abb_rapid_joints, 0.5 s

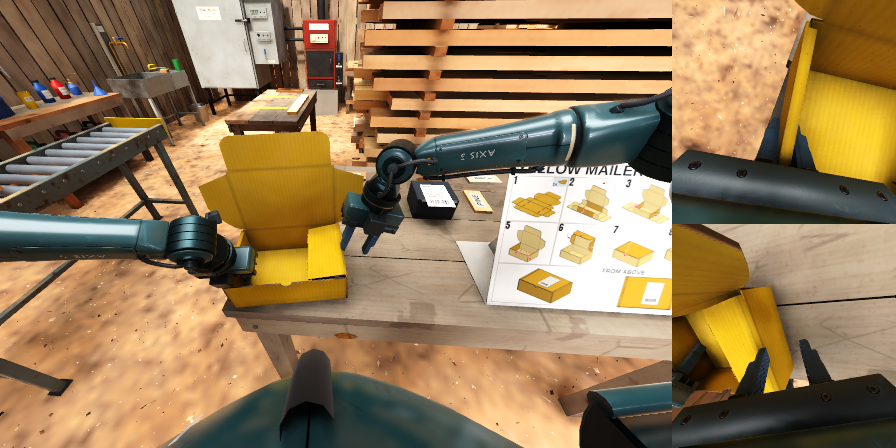R joints 111 34 -117 104 -68 56 -117, 449 -79 86, 1 28 -96, -4 -96 -29, 41. L joints 102 48 -120 122 -119 63 -97, 444 182 19, 38 -1 -93, -1 -100 1, 13. Torso joints 314. Base. Camera 111 -8 450, 75 -6 -66, -9 -100 0
T_ROB_R: MoveAbsJ [110.8,33.6,-117.4,103.8,-68.3,56.5,-117.3], vmax, fine, tool0;
T_ROB_R: g_MoveTo 41.4;
T_ROB_L: MoveAbsJ [101.6,47.6,-119.8,122.5,-118.5,62.7,-96.9], vmax, fine, tool0;
T_ROB_L: g_MoveTo 13.0;
Set_torso [314.1];
Set_base [0.0,0.0,0.0];

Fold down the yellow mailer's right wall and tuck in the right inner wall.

T_ROB_R: MoveAbsJ [113.0,26.6,-118.9,101.1,-69.3,62.2,-112.7], vmax, fine, tool0;
T_ROB_R: g_MoveTo 51.7;
T_ROB_L: MoveAbsJ [101.8,46.9,-119.9,122.1,-118.4,63.5,-96.7], vmax, fine, tool0;
T_ROB_L: g_MoveTo 8.1;
Set_torso [312.4];
Set_base [0.0,0.1,0.0];
